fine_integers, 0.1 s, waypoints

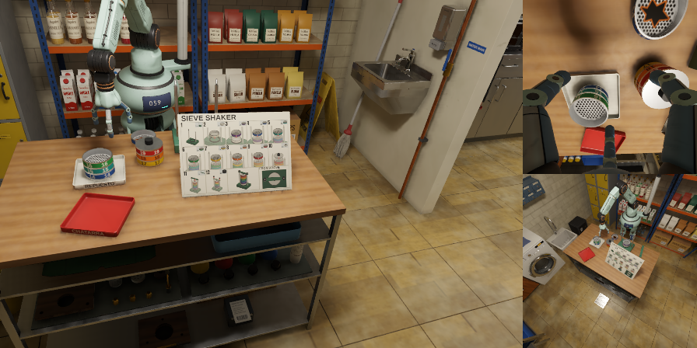R 425 -302 159, -1 1 -100, 75 66 0, 124, tips 0 -70 147, 61 35 147, -61 35 147. Base. Camera 1791 -581 879, -66 49 -57, 55 83 8
42466,-30154,15851,-12968,-28503,-43,12429,0,-6981,14680,6097,3516,14691,-6097,3489,14666,0,0,0

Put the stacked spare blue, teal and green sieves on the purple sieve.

47212,-35557,16432,-13190,-28461,57,12463,0,-7019,14682,6093,3543,14685,-6122,3488,14659,-54,6,0
